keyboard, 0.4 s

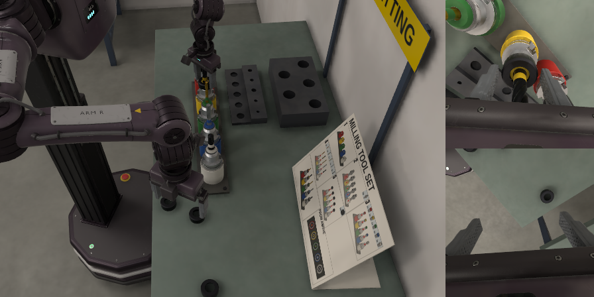R -106 863 539, -1 100 0, 90 1 -44, 110. L -69 1011 1131, 0 100 0, -73 0 68, 58. Base. Camera 1174, -1 78 63, 100 1 0

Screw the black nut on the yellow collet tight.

R> w1 L> a1 w1 q47
